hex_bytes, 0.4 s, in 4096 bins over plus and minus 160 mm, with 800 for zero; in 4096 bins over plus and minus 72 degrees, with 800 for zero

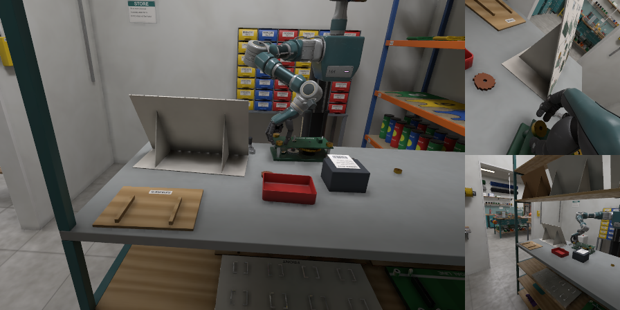R 196 373 1028, 0 100 -1, -100 0 3, 34, tips 15 22 124, 24 72 125, 6 71 125, -10 40 66, -22 40 59. Base. Camera 455, 1 39 92, 100 -2 0

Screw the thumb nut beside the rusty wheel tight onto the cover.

8027F78038077F72CFA48800800800800800800800800800800800800800800800800800800
